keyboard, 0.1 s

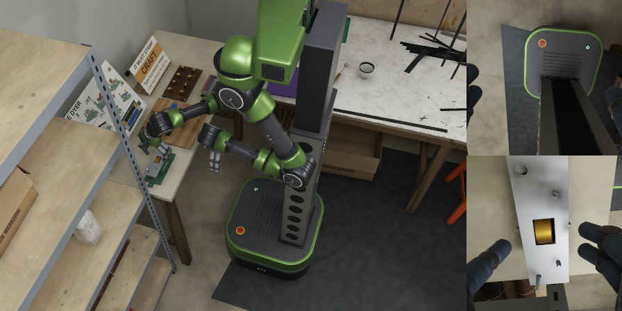R -387 1489 1087, 2 100 -1, 95 -2 -32, 66, tips 0 -42 146, 12 41 147, -12 41 147. L -111 1467 1056, 0 100 0, 34 0 94, 125, tips 0 71 145, 12 -71 147, -12 -70 147. Base. Camera 2369, -3 81 58, 100 4 0

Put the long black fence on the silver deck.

R> x1 L> x1
